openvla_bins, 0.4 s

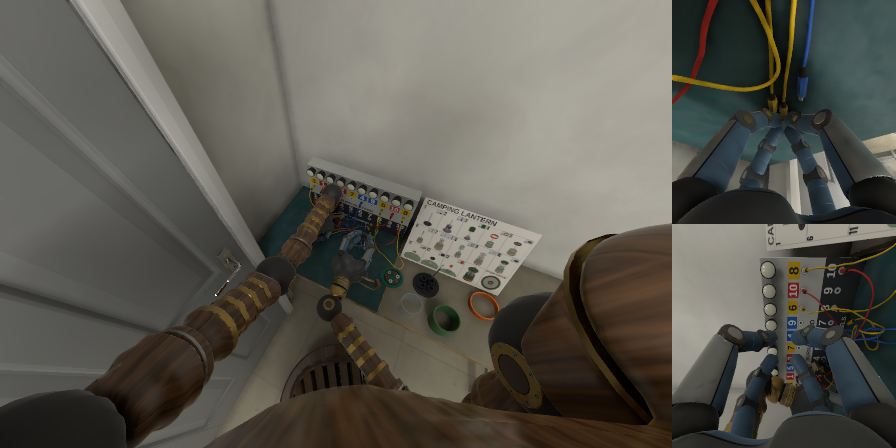R 103 58 854, 44 -73 52, -63 16 76, 36, tips 0 -28 179, 28 0 179, 0 28 179, -28 0 179. L -112 68 1083, -34 66 67, 88 47 -1, 11, tips 0 15 179, 15 -2 179, 0 -15 179, -14 0 179. Base. Head -10 54. Camera 945, 0 -58 -81

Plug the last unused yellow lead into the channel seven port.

128 128 128 128 128 128 47 128 128 128 128 128 128 128 128 128 128 128 128 128 128 128 128 128 128 0 128 123 128 123 128 128 128 133 128 132 128 127 128 128 128 128 128
